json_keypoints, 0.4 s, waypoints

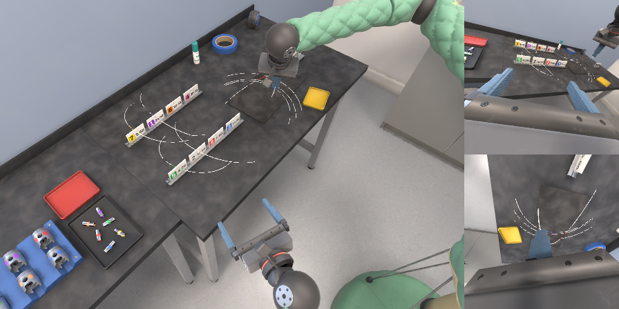R 643 -564 157, -2 -30 -95, 100 -8 1, 0. L 690 -96 156, 56 -80 -21, -81 -59 7, 110. Camera 675 193 826, 9 -56 -82, -99 -14 -1
{"right": {"points": [645.6, -528.4, 271.7, 633.5, -563.6, 157.2, 653.4, -565.1, 157.3]}, "left": {"points": [622.6, 0.0, 181.5, 637.9, -134.1, 160.8, 742.5, -57.6, 151.1]}}

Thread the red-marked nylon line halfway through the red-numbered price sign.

{"right": {"points": [684.6, -574.0, 345.1, 678.8, -611.7, 230.9, 698.7, -609.8, 231.0]}, "left": {"points": [622.6, -0.2, 181.4, 637.8, -134.2, 160.7, 742.5, -57.7, 150.9]}}
